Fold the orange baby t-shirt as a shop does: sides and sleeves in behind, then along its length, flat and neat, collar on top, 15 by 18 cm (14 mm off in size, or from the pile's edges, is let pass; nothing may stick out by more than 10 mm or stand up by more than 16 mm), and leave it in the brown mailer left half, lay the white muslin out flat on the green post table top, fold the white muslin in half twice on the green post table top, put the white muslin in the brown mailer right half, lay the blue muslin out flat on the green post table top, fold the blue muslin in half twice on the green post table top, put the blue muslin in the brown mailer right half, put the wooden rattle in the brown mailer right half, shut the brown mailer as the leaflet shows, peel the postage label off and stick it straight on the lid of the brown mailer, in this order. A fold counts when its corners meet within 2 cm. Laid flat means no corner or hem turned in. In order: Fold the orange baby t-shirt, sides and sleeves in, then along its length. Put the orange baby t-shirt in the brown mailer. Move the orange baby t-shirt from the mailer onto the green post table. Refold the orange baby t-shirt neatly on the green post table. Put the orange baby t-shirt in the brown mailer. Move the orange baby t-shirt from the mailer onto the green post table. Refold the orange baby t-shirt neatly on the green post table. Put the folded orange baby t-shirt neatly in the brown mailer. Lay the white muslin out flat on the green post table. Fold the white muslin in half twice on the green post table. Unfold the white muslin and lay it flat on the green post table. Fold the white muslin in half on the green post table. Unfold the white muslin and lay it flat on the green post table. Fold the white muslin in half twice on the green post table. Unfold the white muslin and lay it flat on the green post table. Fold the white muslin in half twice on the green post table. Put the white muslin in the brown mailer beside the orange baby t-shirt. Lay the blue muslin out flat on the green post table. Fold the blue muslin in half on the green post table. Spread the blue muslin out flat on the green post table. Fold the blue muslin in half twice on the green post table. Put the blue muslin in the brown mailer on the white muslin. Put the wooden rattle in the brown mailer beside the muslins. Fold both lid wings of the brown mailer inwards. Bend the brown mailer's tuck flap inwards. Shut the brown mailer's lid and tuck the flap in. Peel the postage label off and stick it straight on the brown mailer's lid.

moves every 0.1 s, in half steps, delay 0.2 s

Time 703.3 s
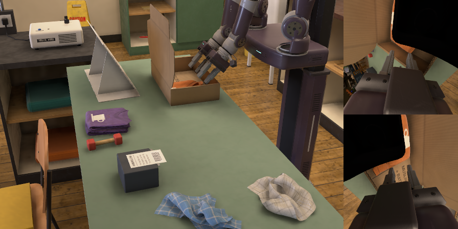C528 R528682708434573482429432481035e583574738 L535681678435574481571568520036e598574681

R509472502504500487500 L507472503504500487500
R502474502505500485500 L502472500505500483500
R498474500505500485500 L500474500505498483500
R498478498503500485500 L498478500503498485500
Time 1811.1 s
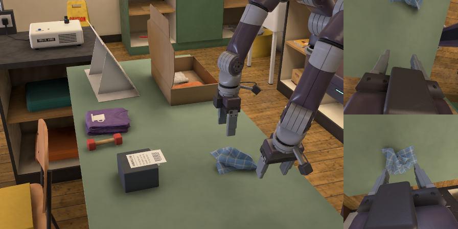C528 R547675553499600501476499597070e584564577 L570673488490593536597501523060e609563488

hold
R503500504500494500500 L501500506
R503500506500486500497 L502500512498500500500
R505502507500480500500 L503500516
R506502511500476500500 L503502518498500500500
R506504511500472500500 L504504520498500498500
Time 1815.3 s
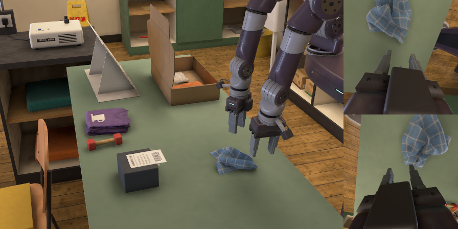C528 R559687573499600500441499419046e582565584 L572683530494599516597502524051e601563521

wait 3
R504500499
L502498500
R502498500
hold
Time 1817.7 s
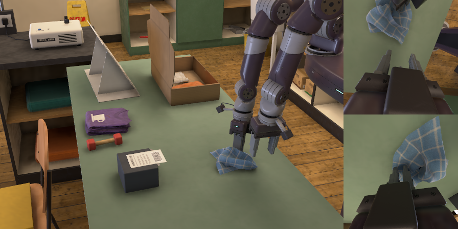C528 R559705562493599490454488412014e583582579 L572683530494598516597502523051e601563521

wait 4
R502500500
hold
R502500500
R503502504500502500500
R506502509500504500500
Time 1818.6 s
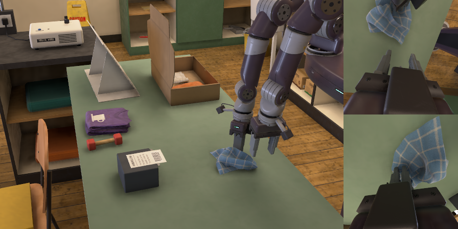C528 R559706562493599490454487412009e584583580 L572683530494598516597502523051e601563521

R509502515500508500500
R510502519500510500500
R510502522500512500500
R511502526500512500500
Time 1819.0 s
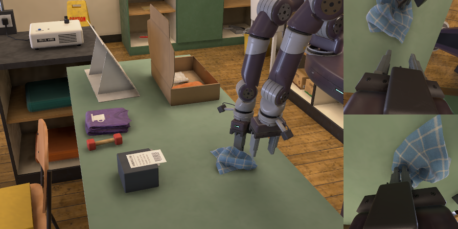C528 R560706564492599490449487415009e584583582 L572683530494598516597502523051e601563521

R511504528500514500500
R513504528500514500500
R515504528500514500500
R513504528500514500500
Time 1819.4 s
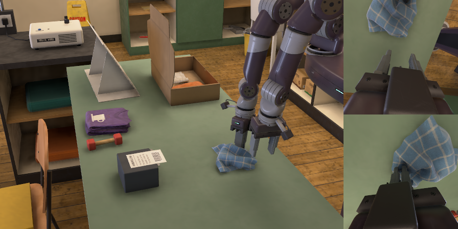C528 R562706570491599491441487420009e587583585 L572683530494598516597502523051e601563521

R513504528500514498500 L502498500
R513506528500514498500
R513504526500514500500
R513504526502512500500
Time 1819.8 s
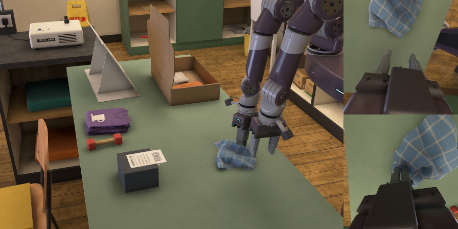C528 R564706576490599491433487427009e589583590 L572683530494598516597502523051e601563521

R510504522502510500500
R509504517500508500500
R508504513500506500500
hold
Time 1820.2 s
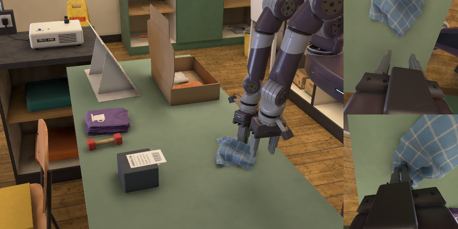C528 R566706580489599492428487432009e591582592 L572683530494598516597502523051e601563521

hold
hold
R502498502503502493505 L501502504498500498500
R504490501506502489504 L501504506496500499497
R502484500506502489500 L499504506494500499500
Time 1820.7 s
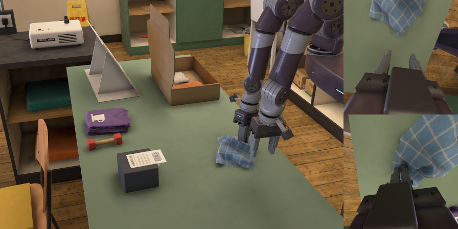C528 R566706581490599493426488433009e589581592 L572683530494599516597502524051e601563521

R502480498508502488500 L501504504494500499500
R502480500508502488507 L501504504496500499500
R502482500506504491500 L499504506496502499500
R498482500505506493500 L500504508496506499500
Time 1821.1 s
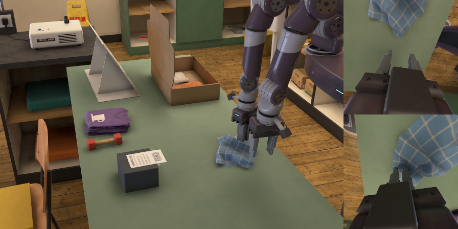C528 R566702580499600498425498434018e576575585 L571685531496599512597502524048e599563524

R502486502503506495500 L499504506496506501500
R506486501501506496500 L499502506496508501500
R502484502503506495509 L500504508496508501500
R492476510504510497500 L494508511496514501500
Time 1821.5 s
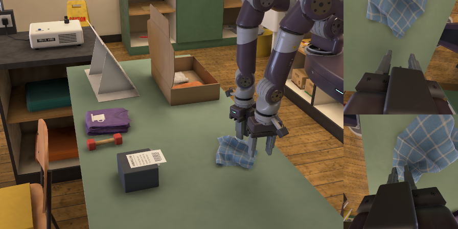C528 R566699580503600501422503437020e571572583 L571686532496600509598502520048e597564526

R483466516506516499509 L488510514494524499500
R477462517504518499500 L485512519492528500500
R475462519502518500508 L484514521494528499500
R475464521500518502500 L483512519494526501500
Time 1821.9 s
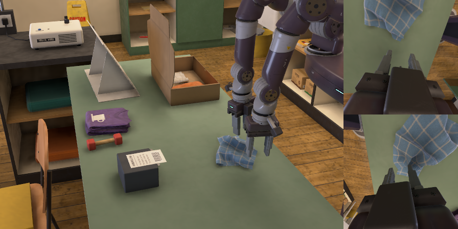C528 R563693583505600502417506445038e572566587 L569688535498600505600502505048e595567530

R479466518500516502504 L485510517494524501497
R484472513502512500500 L488508514496520501497
R487480508502510500500 L494506509496516501500
R493488503 L497502505
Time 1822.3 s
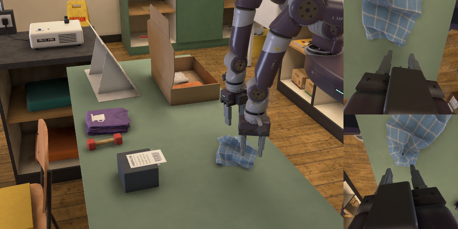C528 R558685587505600502410505456050e574560592 L565691539499600500599501486045e593571534

L500500502500502500500
hold
hold
hold
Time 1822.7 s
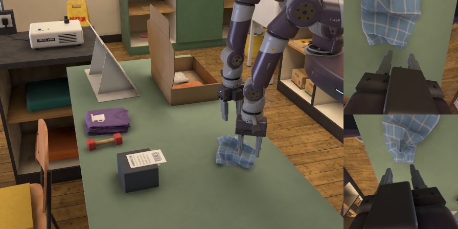C528 R556683588505600502409506459050e574559593 L564692541499600499598501480045e593572535

L498504500500502502500
L494512501
L490518502501502504500
L489522504501502506497
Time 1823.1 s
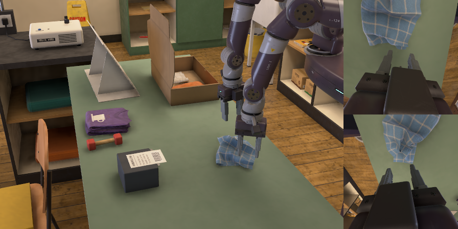C528 R556683588505600502409506459050e574559593 L563693541498600499598502479045e592573536

L489526504
L492530501501502504500
L498530500
L502528500
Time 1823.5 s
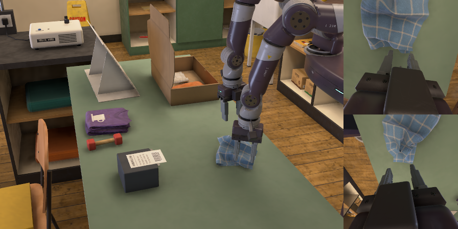C528 R556683588505600502409506459050e574559593 L560699541495600500597505478042e590579536

L502520500
L502514500
L502508500
hold
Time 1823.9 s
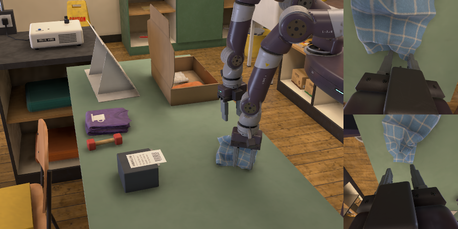C528 R556683588505600502409506459050e574559593 L560705542495600500597505478042e589583536

hold
hold
L504500499
L504502499
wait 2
L502502498
L504502497500500500496
L506504499
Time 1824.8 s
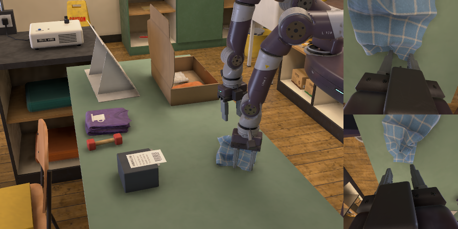C528 R556683588505600502409506459050e574559593 L560705542495600500597505478042e589584536

R502498500 L506502499500500502495
L508502499
L506504499500500500496
L507504497
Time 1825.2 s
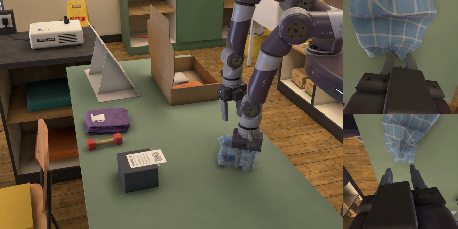C528 R556683588505600502409506459050e574560593 L561705541494600500597506478033e589584536

L507502497500500500497
L508502499
L508504499498500500495
L510504498
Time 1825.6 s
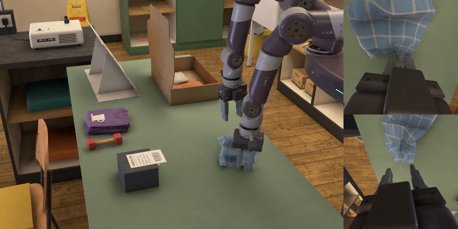C528 R556683588505600502409506459050e574559593 L561705541495600500597505478026e589584536

L510504498500500500497
L509504496
L507504497500500500496
L508504499500500498500
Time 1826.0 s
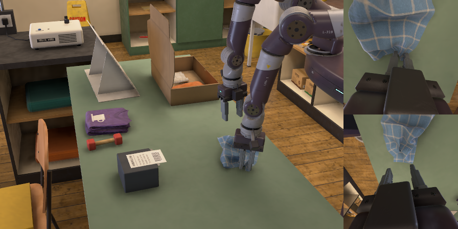C528 R556683588505600502409506459050e574559593 L562705541494600500597505478018e589583536

L508504499499500496496
L509504496
L509502496498500498495
L512504498498500500495
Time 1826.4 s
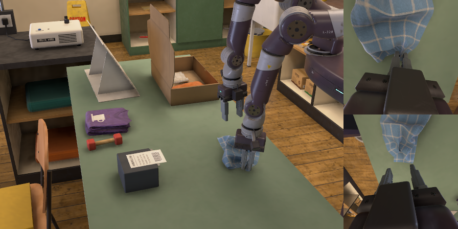C528 R556683588505600502409506459050e574559593 L563705541496600500597504478011e589583536

L510504498500500500500
hold
hold
hold
